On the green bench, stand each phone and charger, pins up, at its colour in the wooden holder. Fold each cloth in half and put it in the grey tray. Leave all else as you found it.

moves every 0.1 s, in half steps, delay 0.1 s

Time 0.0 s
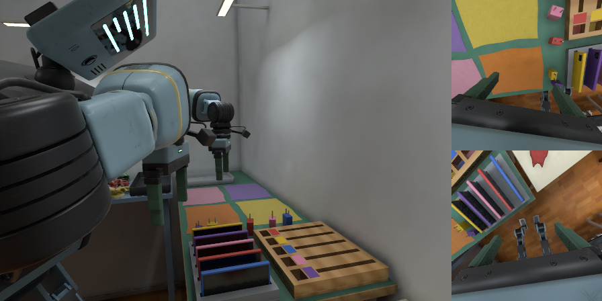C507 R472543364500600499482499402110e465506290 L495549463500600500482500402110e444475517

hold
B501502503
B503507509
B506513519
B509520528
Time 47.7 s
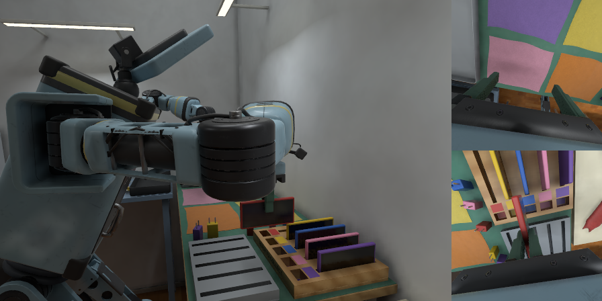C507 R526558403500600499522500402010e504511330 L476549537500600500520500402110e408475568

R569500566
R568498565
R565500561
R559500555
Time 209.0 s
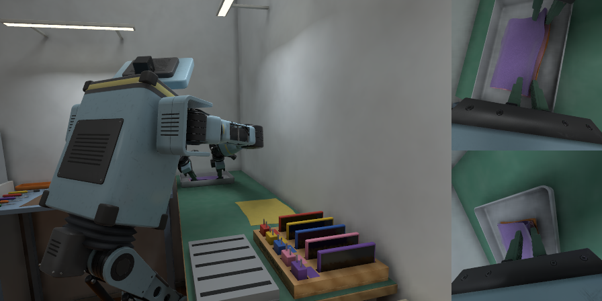C507 R489585602501589545519544412018e526521512 L453584595534581548520544412018e362529594

R502492496 L502492496
R501484492 L501484492e505486504
R503474488 L503474488
R504468486 L504470486
R506464485496500498500 L505466483496500498500
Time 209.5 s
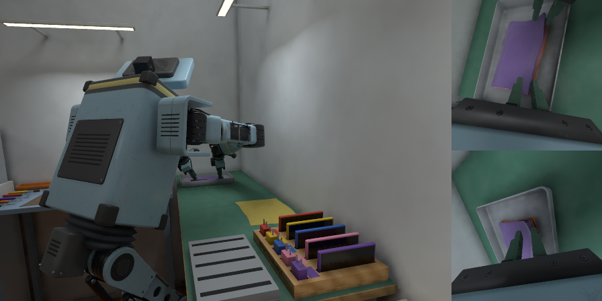C507 R489582600501589545519544412018e528519511 L453581594534581548520544412018e363527595

R507466479493500497503 L507464479492500499503
R514462473486500496500 L514460473486500496500
R523460467481500494504 L523458467484500493507
R539468462480498491500 L538468458482498492500
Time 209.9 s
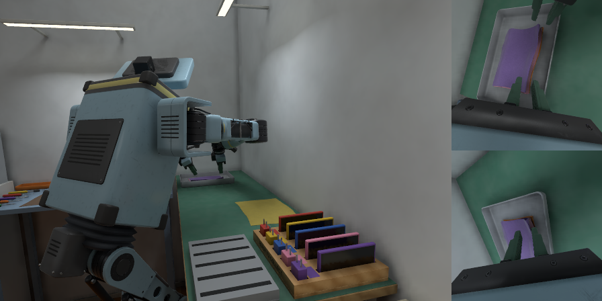C507 R491574596502592540520539410021e530514509 L455573589536583544520539410021e365524595

R549482458481494489503 L550482450481494489503e550500496
R559494456483490490500 L564494443483490490500
R562498458485488489504 L569500443485488489504
R566502459485488489500 L572504442485488489500
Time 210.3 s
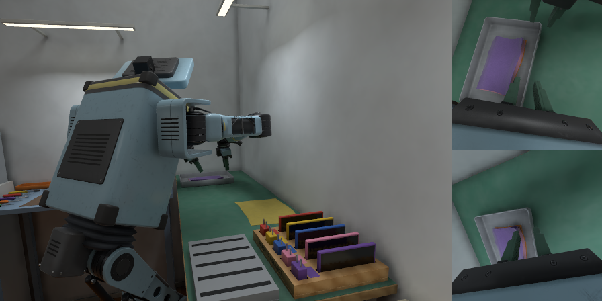C507 R499569588507595529525526407028e534509505 L463568580540585535525526407028e374524594

R566504459485488489503 L571504444485488489503
R566506459485488489500 L568504445487488490500e570516474
R563506460486488492503 L565504446487488490503
R555504465488490493500 L560502452489490491500
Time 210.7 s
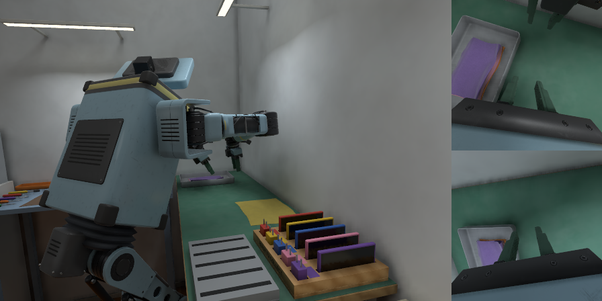C507 R514570578513597518536512408035e540507499 L480569566543585529536512408035e390529589

R549504469491492491500 L554502458490492493500
R540502474492492492500e512488483 L541502466492494494500
R532502481493494495500 L532502473493494495500
R524500486495496498500 L523502482495496496500
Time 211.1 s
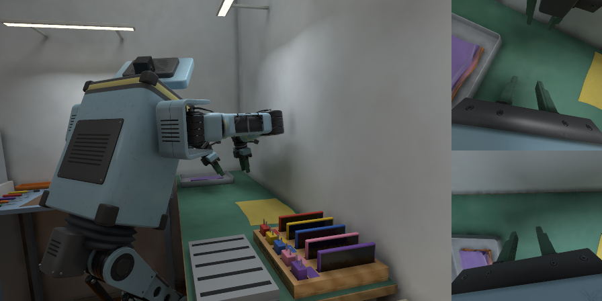C507 R525571571517598512543503410038e543506494 L492570557546585525543503410038e401532583

R515500491496498498503 L516500488497498497503
Le503496497
hold
hold
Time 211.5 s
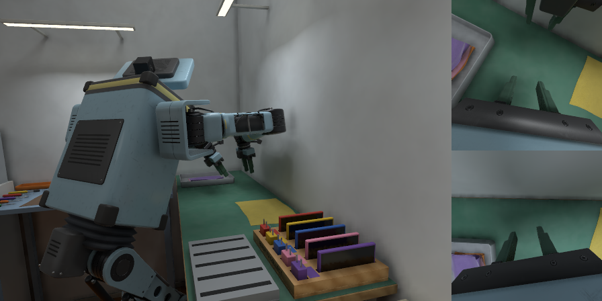C507 R529571569518598510545500411041e544505492 L495570554547585524545500411041e404533581

hold
hold
hold
B497498498
B490493490
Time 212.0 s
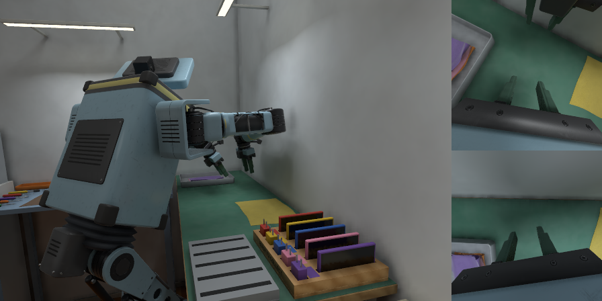C507 R528571569518598510545500411041e544505492 L495570554547585524545500411041e404533581

B480486480
B469479471
B461473464
B456470459
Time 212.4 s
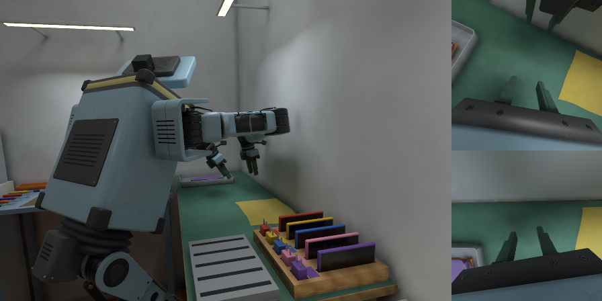C507 R534571554519598508540500408041e546505476 L500570541549585521540500408041e411533572

B455469457
B456470458
B460473462
R499500502 B467477468
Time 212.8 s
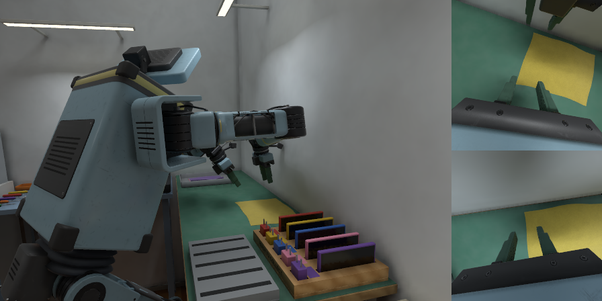C507 R545571514520598506528501404041e547505436 L510570505551585515528500404041e425533548

B476484476
B486491486
hold
hold
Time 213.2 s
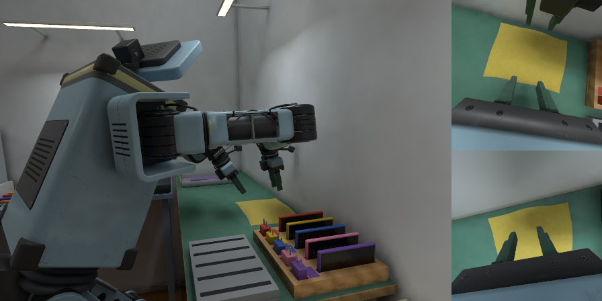C507 R549570489520598505521501402041e545505412 L513570483552585512521501402041e432533533

hold
hold
hold
hold
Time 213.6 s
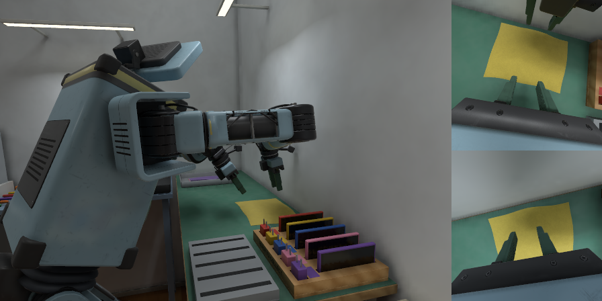C507 R549571491520598505521500402041e545505412 L513570485552585511521500402041e432533533

hold
R504508502 L504508502
R506518501 L506516501
R511530500 L510528502
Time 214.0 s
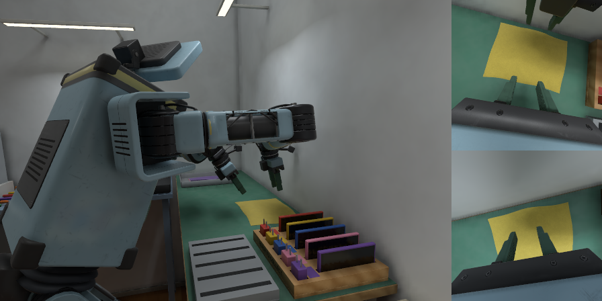C507 R549571490520598505521500402041e545505412 L513570485552585511521500402041e432533533

R514538502 L515538505
R519548502 L519548506
R521552503 L520552504
R519548502 L518546504
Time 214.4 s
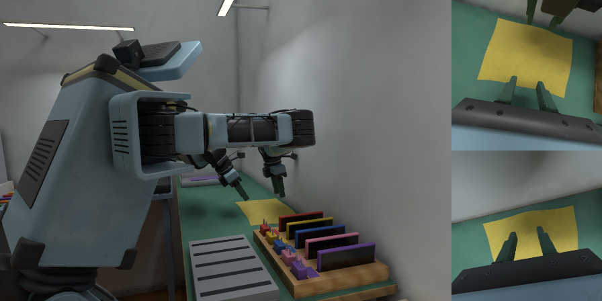C507 R552579491520598505521500402041e544509413 L516578485552585511521500402041e431537531

R514540502 L515540505
R510530502 L512528503
R506522501 L506522501e502502496
R503516499 L503516499
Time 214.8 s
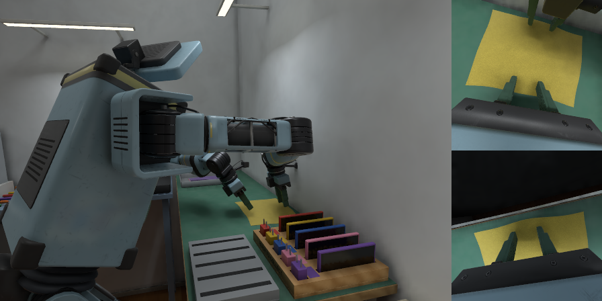C507 R555588491520598505521500402041e544514414 L520587486552585511521500402041e432541529

R502514501 L500512500
R501512503 L500512500
R500510500 L499512502
R498506499
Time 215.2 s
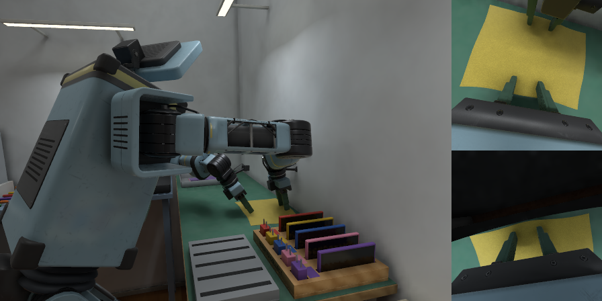C507 R556591491520598505521500402041e543516415 L520590486552585511521500402041e432541528

R500506500500500500497 L500504500500500500497
R500506500500500500496 L500504500499500502509
hold
hold
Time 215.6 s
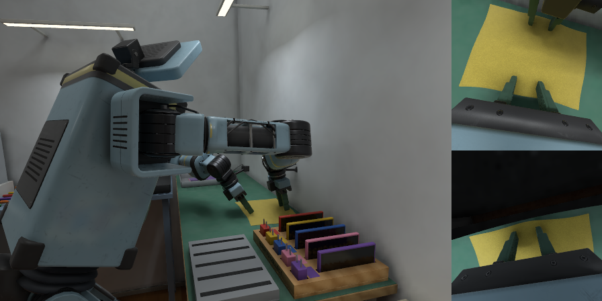C507 R556591491521598505521500402037e543516415 L520590486552585511521500402041e432541528

hold
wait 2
R499506502500500500497 L500504500500500500493
hold
L499506502
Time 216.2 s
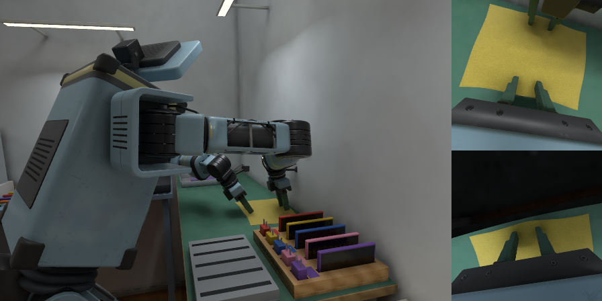C507 R556591491521598504521500402035e543516415 L520590486552585511521500402034e432541528

hold
R500506500499500502494 L499506502499500502495
hold
hold
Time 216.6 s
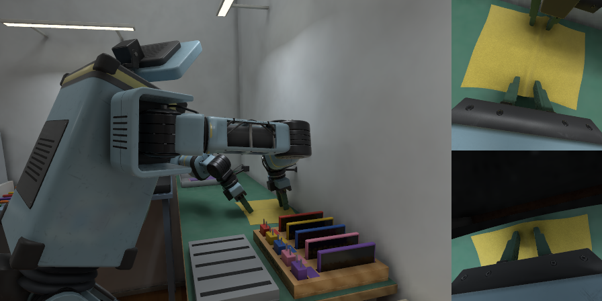C507 R556591491520598504521500402029e543516415 L520590486552585511521500402029e431542528

hold
R500506500500500500495 L499506502502500501495
hold
L500506500499500502500
hold
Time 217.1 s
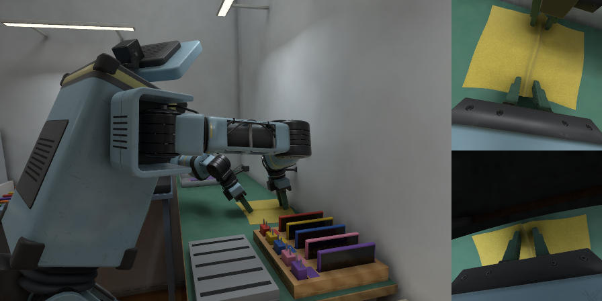C507 R556591491520598504521500402024e543516415 L520590486552584512521500402025e432542528

R501506498500500500494 L500506500499500502494
hold
hold
hold
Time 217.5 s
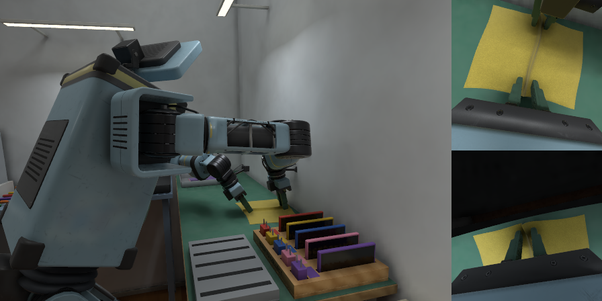C507 R556591491521598504521500402019e543516415 L520590486552585511521500402019e432542528

R501506498500500500495 L499506502500500500495
hold
hold
hold
R500506500499500502495 L499506502501500503495
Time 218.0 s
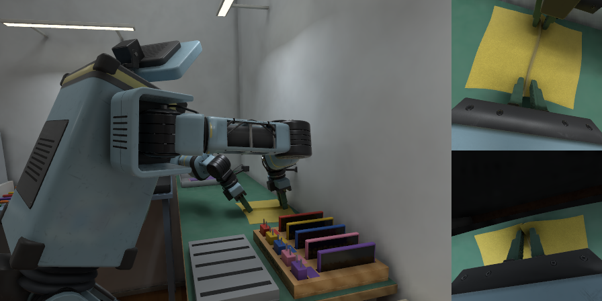C507 R556591491521598505521500402014e543516415 L520590486553584511521500402014e431542528

hold
R500506500
hold
R500506500500500500497 L500506500499500502497
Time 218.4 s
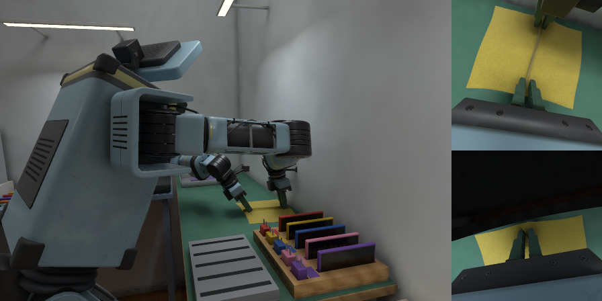C507 R556591491520598504521500402008e543516415 L520590486552585511521500402009e432541528

hold
R500506500500500500505 L499506502499500502505
hold
R500506500500502500497 L500506500500500500497
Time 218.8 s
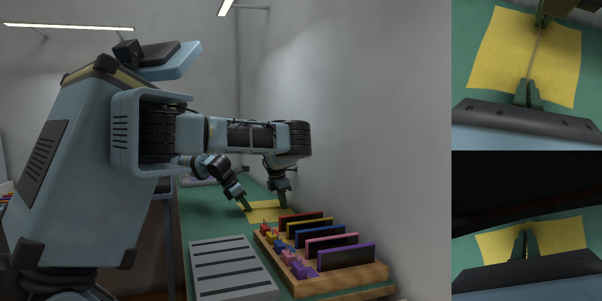C507 R556591491520598505521500402005e543516415 L520590486552585511521500402005e432541528

hold
hold
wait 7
R500498500 L499498502
R500490500 L499490502
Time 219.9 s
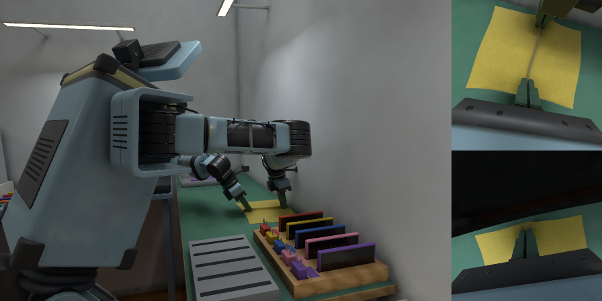C507 R556591491520598504520500402002e543516415 L520590486552585511521500402002e431542528

R500478500 L500478500
R498468499 L498468499
R498460499 L498462499
R498456499 L497456501
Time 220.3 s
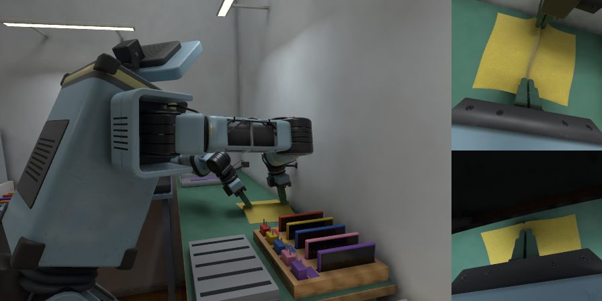C507 R556586491520598505521500402002e544514414 L520585486552585511521500402002e432540529

R497454501 L498452499
R496452500 L496452500e507470510
R493450501 L495452502
R492450503 L492450503
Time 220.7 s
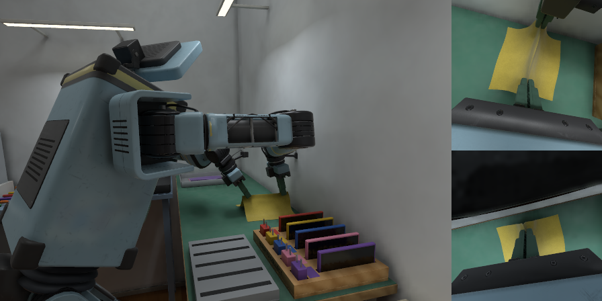C507 R555576491520598505520500402002e544509413 L519575486552585511521500402002e433535531

R489450506 L489448504501500503500
R484448506501500503500 L483448508
R479448508503500503500e498470504 L480448511503500503500
R475448513 L476448514
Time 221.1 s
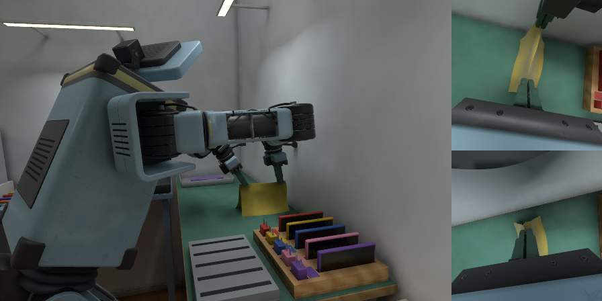C507 R552565492519598505521501402002e544504413 L516564487551585512521501402002e433530533

R470452518504500502500 L472452518504500502500
R467458520503502503500 L469460526505502504500
R463466523505508504500 L464468532505508504500e473472532
R462474527507512505500 L461472539505512504500
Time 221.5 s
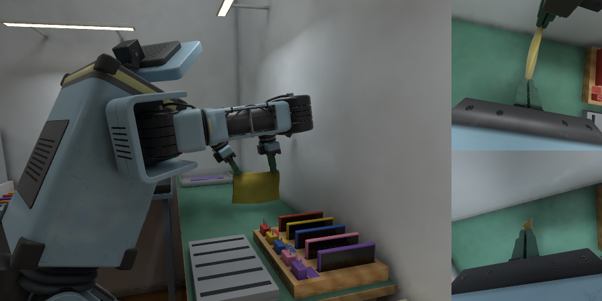C507 R545555496518598507519504402002e544499415 L510554492549586513519504402002e431524537

R461478529507514503500 L459478543507514505500
R458482530505514502500 L458484545507514505500
R459484528505514504500 L461486544505514502500
R461486529505514504500 L461486544505514502500
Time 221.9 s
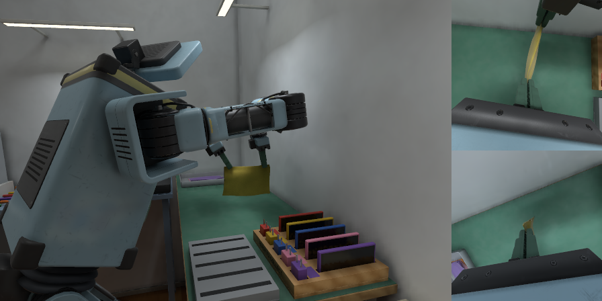C507 R537550502516598510509509401002e541497420 L501549501548587512509509401002e422520545

R467488525505512504500 L465488539505512504500
R471490522505510502500 L470490533505510504500
R477492516505508502500 L478492525504508502500
R481494513504506502500 L480492520504506502500
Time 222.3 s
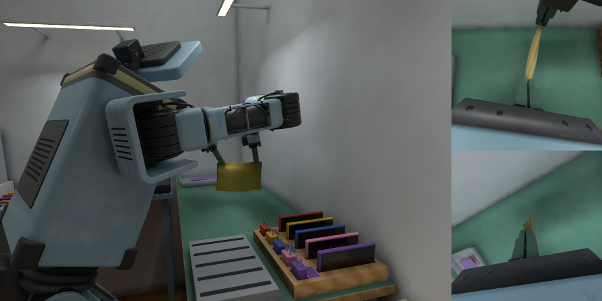C507 R530548507515598512500513401002e539496425 L494547509548587511500512401002e413519551

R487496510502504501500 L486494516
R490496507502504501500 L491496511502502501500
hold
hold
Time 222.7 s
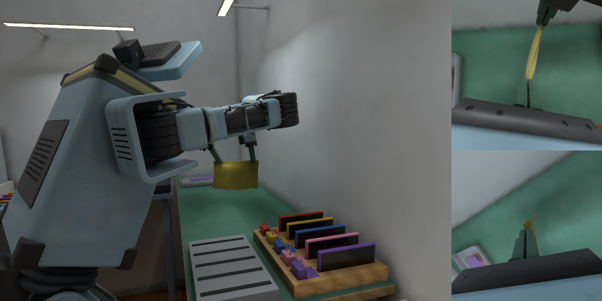C507 R527547509515598514497514401002e538495427 L491546512547587511498514401002e408518553

R500500500
hold
hold
hold
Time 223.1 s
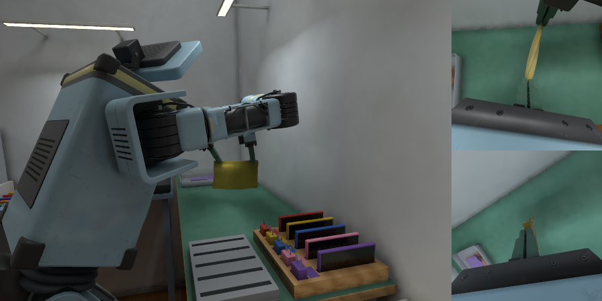C507 R527547509514598514497514401002e538495427 L491546512547587511498514401002e408518554

L500500500500502500500
hold
hold
hold
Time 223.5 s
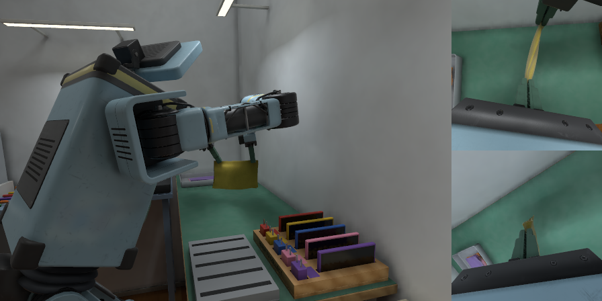C507 R527547509514598514497514401002e538495427 L491546512548587511497514401002e408518554

hold
hold
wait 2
B504503504
B512509511
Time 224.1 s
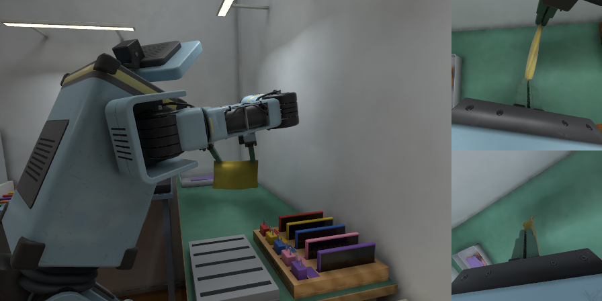C507 R527547509514598514497514401002e538495427 L491546512548587511497514401002e408518554

L500502504 B523517521
B533525531
B540530538
B543533541
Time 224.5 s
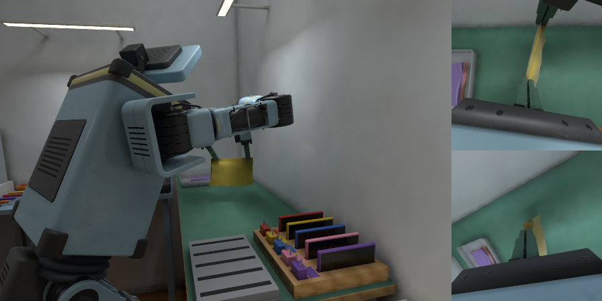C507 R523547531513598515504515401002e539495445 L487546531547587515504514401002e402518564

B543534542
B541533540
B536528535
B529521527
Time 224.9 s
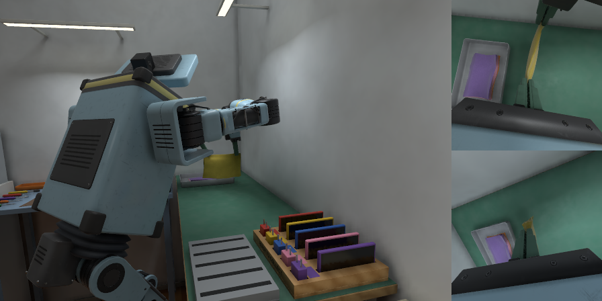C507 R512547563512598516515514402002e537495484 L476546560545587519515514402002e387518585

B519514519
B508506508
hold
hold
